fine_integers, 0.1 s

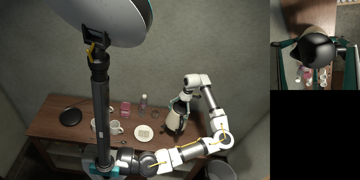R 493 -418 275, 1 0 -100, -82 57 -1, 117, tips 0 -66 199, 56 34 200, -54 33 200. Base. Camera -339 -133 1289, 70 3 -72, 11 -99 6
49260,-41812,27502,-14534,27773,-117,11684,0,-6553,19883,5600,3365,19966,-5430,3310,19966,0,0,0

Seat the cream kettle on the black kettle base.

48448,-34814,29471,-15078,27579,-48,10200,0,-1386,19163,-627,-549,18359,672,-689,18366,-4,-3,-2
